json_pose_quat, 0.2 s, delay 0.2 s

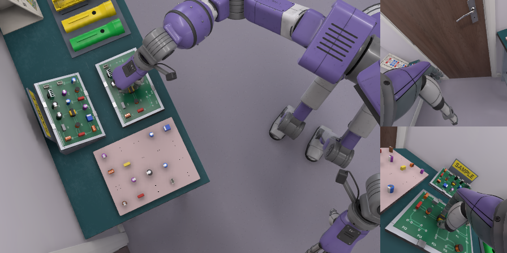R 403 -609 820, 4 -2 -100, 83 -55 4, 5, tips 15 32 125, 16 60 126, 7 44 65, -10 42 57. L 502 19 1020, 0 0 -100, -100 0 0, 96, tips 15 12 123, 21 -106 124, 4 -106 125, -13 -107 122. Base. Camera 639 -280 2048, -18 -9 -98, -53 85 2
{"right": {"position": [0.403, -0.609, 0.820], "rotation": [0.017, 0.882, 0.472, 0.011], "gripper": 0.005, "thumb": [0.015, 0.032, 0.125], "index": [0.016, 0.060, 0.126], "middle": [0.007, 0.044, 0.065], "ring": [-0.010, 0.042, 0.057]}, "left": {"position": [0.502, 0.019, 1.020], "rotation": [0.000, 0.707, -0.707, -0.003], "gripper": 0.096, "thumb": [0.015, 0.012, 0.123], "index": [0.021, -0.106, 0.124], "middle": [0.004, -0.106, 0.125], "ring": [-0.013, -0.107, 0.122]}, "base": [0.000, 0.000, 0.000]}

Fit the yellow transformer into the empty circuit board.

{"right": {"position": [0.403, -0.609, 0.819], "rotation": [0.018, 0.882, 0.471, 0.011], "gripper": 0.010, "thumb": [0.015, 0.029, 0.125], "index": [0.016, 0.063, 0.126], "ring": [-0.010, 0.041, 0.058]}, "left": {"position": [0.502, 0.020, 1.020]}}
